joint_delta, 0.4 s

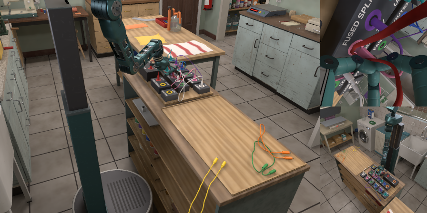R joints -35 17 88 -5 -95 27, 534 247 984, 77 11 -63, 62 8 78, 0, tips 0 -6 134, 9 5 137, -9 5 137. Torso joints 834. Base. Camera -170 -1155 1717, 34 77 -54, 92 -39 1

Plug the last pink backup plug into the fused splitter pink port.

R512507478503517489499t500509494i482490484m518490484 B500500500
